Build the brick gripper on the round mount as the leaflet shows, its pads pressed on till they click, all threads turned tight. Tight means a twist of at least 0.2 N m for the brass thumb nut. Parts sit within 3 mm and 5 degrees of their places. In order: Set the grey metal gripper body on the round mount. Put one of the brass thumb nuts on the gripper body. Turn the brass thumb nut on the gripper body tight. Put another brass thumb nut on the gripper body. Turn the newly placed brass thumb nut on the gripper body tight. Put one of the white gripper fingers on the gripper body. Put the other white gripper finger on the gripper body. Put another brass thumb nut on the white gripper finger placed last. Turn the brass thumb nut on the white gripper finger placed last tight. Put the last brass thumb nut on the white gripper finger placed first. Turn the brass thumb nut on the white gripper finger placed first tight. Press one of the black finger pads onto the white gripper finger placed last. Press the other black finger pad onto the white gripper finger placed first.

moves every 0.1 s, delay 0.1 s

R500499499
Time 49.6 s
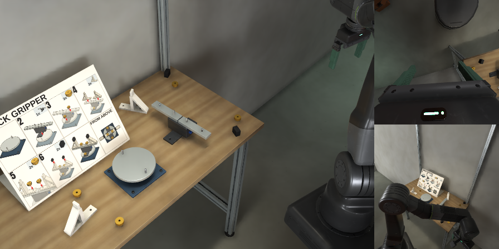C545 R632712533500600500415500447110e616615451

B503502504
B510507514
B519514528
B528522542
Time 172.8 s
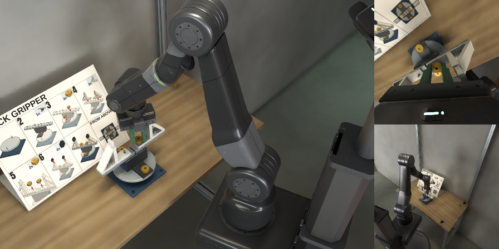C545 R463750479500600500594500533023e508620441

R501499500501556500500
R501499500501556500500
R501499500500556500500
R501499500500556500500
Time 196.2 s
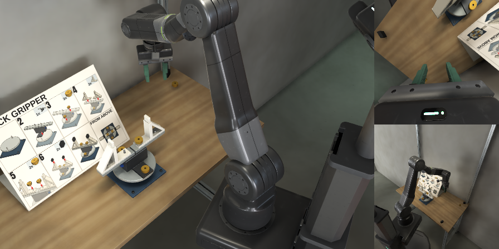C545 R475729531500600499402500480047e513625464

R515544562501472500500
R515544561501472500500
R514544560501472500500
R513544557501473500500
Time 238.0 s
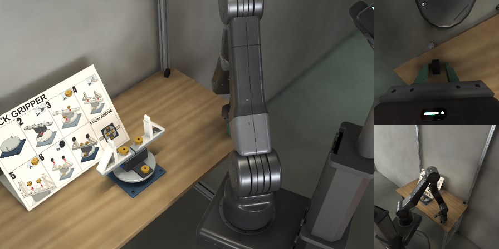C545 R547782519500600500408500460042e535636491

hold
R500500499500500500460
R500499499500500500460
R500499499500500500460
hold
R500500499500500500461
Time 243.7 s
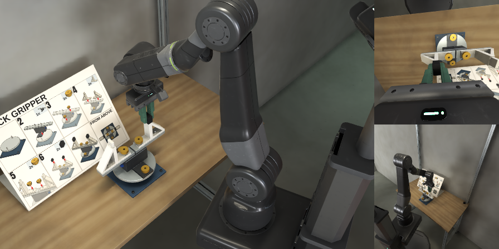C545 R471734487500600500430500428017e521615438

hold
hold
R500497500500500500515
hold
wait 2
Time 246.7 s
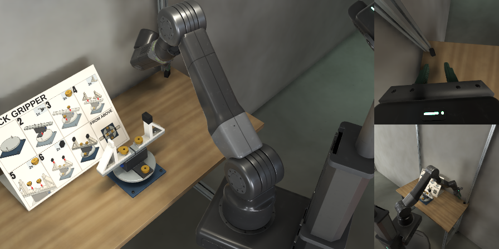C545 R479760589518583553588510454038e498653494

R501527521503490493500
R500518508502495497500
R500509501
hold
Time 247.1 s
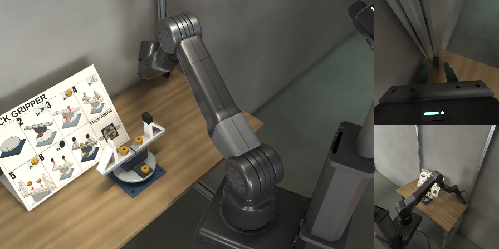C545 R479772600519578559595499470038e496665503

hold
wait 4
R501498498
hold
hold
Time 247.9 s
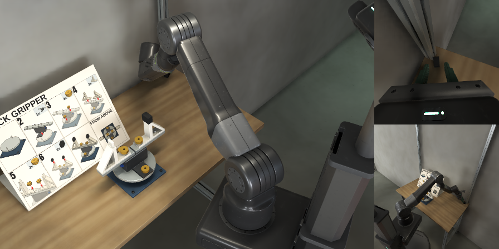C545 R479773600519578560595500470038e496666504

hold
R501503501500501500500
R502508504
R503514506500501500500
R503518507
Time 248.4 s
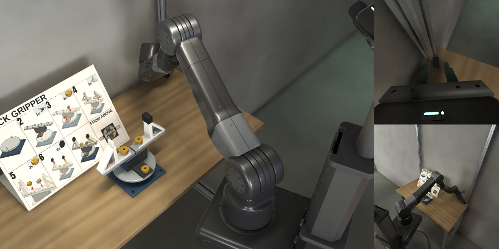C545 R480775601520578559595500469038e496667505

R503515506
R502510504
hold
hold
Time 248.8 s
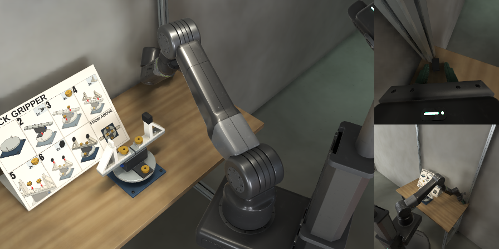C545 R481781604520578559595499469038e496673508

hold
R501499499501500500462
hold
hold
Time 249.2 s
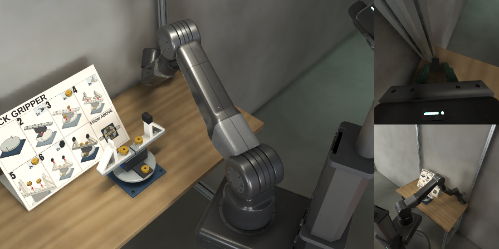C545 R481782604520578560595500469038e496674508

hold
hold
hold
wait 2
R499494492499499500500
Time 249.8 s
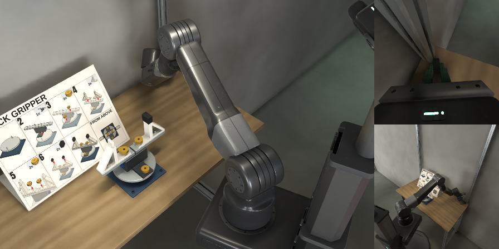C545 R481782604520578560595500469016e496674508

R497487484499497500500
R493475471498494500500
R490466459497491500500
R488457448496489500500
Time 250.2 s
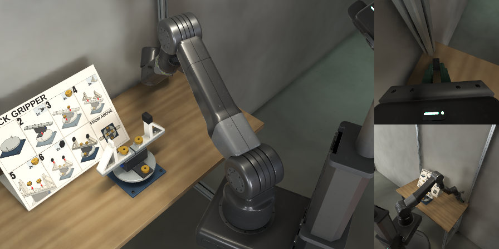C545 R479776598517579559596499473016e496666504

R488452442496488500500
R486450439496487500500
R486451438496486500500
R486450438497486500500
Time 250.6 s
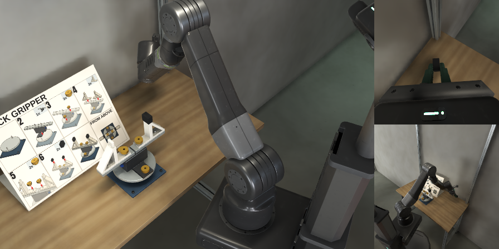C545 R473754571505582557600498494016e500643485

R486450438498487500500
R486452439498487501500
R486455439498486501500
R486463439498486500500
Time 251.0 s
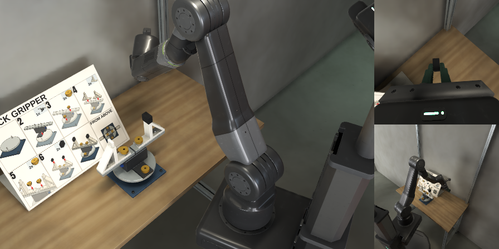C545 R466733544493583555599499514016e509625461

R486474438499486500500
R486485438499486501500
R486493439500486501500
R486498439500486502500
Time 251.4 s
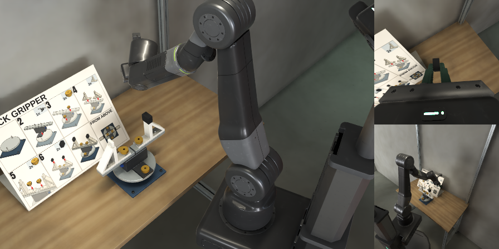C545 R460723518481584552594500534016e521616441

R486500439501486502500
R485500439501486502500
R485500439501486501500
R485500439502486501500
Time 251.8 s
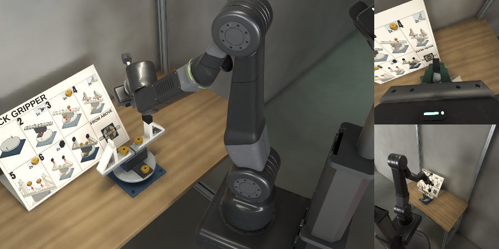C545 R454723492469582549585501553016e529613431

R486500440502486502500
R487503445502488502500
R489506453502489502500
R491509467501492502500
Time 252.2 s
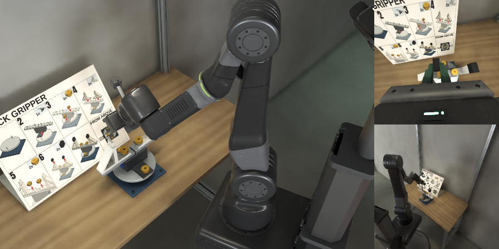C545 R448724467459579546574500567016e533612426

R495509480500495501500
R497506491
R499502497500499500500
hold
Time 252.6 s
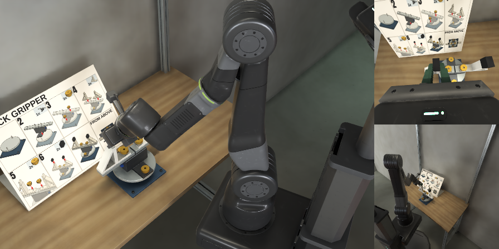C545 R446726460455578543569500572016e531612425

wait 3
R500500501
R500500502
hold
hold
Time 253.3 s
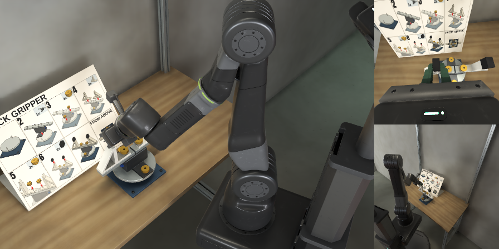C545 R446727460455578543569500572017e531612425

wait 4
R501501500
R501503500500501501500
R500507500
R500510500
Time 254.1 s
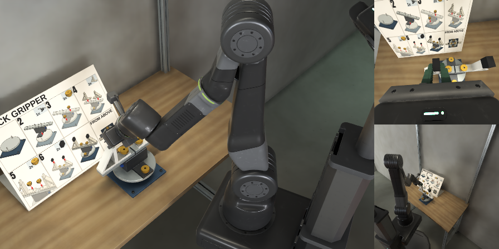C545 R446728460455578544570500572017e530613425

R500512501
R501511500
R501507500
hold
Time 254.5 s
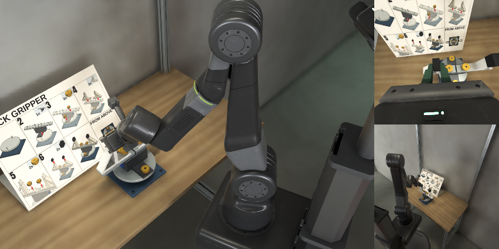C545 R446732460455578544570500572017e525613427

hold
R500503501
R499506501
R499507501
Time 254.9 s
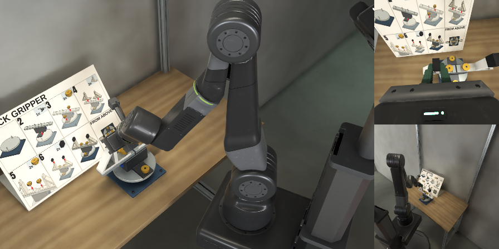C545 R446733460454577544570501572017e524614427

R499508502
R499508502
hold
hold
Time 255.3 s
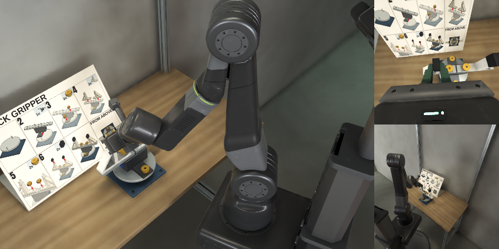C545 R446733460454577544570501572017e524614428

R500505501
R500502500
R501500500
R501498500
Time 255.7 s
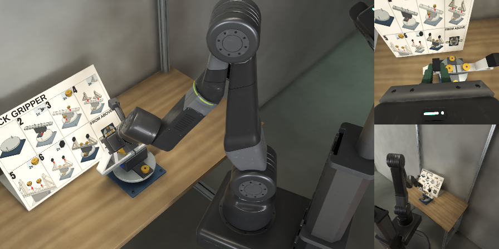C545 R446733460454577544570500572017e524614427

hold
hold
R501498500500500499515
hold
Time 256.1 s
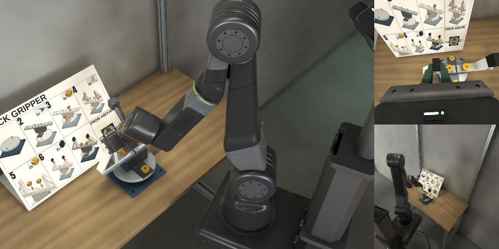C545 R446733460455578544570500572017e525614427

R501498499500500500500
hold
hold
hold
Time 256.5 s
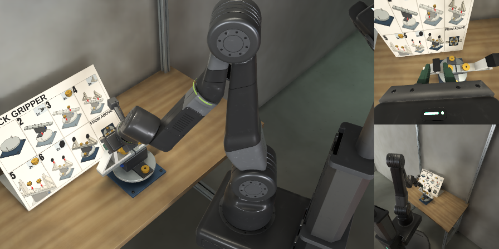C545 R446732460455578544570500571032e525613427

R502499500500500500540
R504494500498500498540
R507488499497500497527
R510483497496500495500
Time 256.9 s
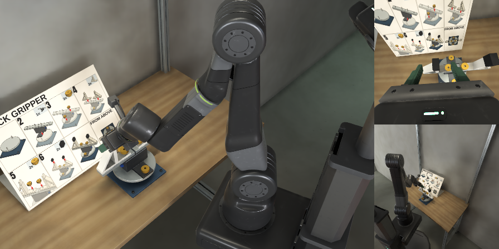C545 R447730460456579543570500572079e527613426

R512480496495500494500
R513479494493500493500
R515475494492501492500
R519468492491501490500
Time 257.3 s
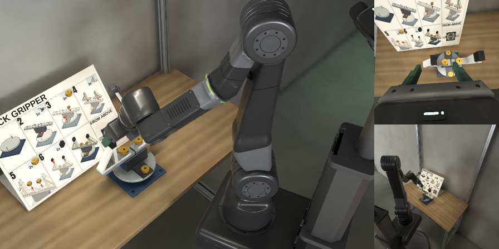C545 R452722458463586535570500572080e540612424

R520466491490500489500
R516474492492499491500
R509485496496500495500
R503494499498501497500
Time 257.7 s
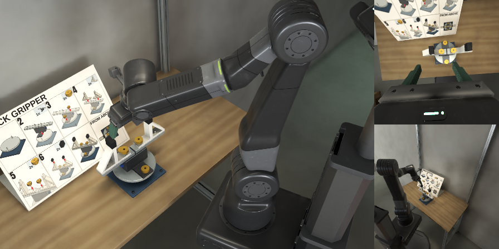C545 R459709454474594524569501572080e553612424

hold
R500500501
hold
hold
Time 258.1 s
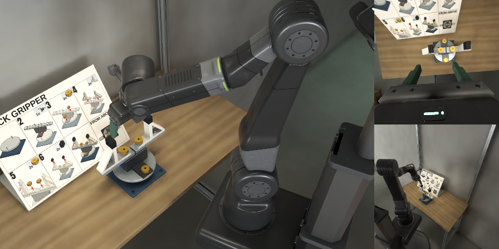C545 R460708454476594523570500571080e554612424

hold
hold
hold
hold
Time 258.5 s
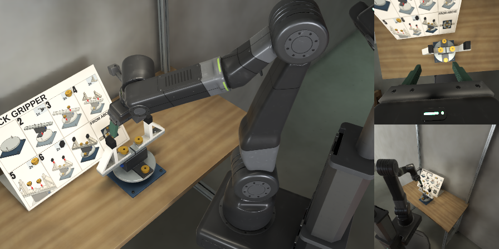C545 R460708454476594523570500571080e554612424

hold
hold
hold
hold
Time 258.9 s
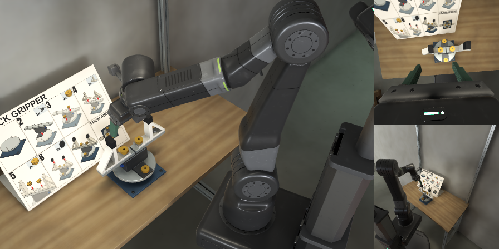C545 R460708454476594523570500571080e554612424

done
